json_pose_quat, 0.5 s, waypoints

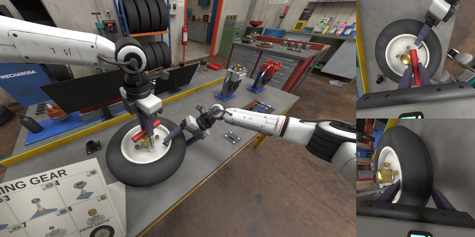R 497 18 877, -9 70 -71, 9 -71 -70, 94. L 442 112 1032, 4 4 -100, -64 -76 -6, 21. Base. Head 0 43. Camera 153 0 1366, 73 0 -68, 0 -100 0
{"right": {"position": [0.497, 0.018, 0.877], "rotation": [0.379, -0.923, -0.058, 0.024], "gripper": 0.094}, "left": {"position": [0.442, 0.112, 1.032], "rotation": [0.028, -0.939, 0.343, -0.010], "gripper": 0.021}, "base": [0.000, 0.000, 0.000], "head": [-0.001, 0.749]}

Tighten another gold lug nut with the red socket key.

{"right": {"rotation": [0.381, -0.922, -0.057, 0.026], "gripper": 0.084}, "left": {"rotation": [0.031, -0.647, 0.762, -0.007], "gripper": 0.000}, "head": [-0.005, 0.737]}
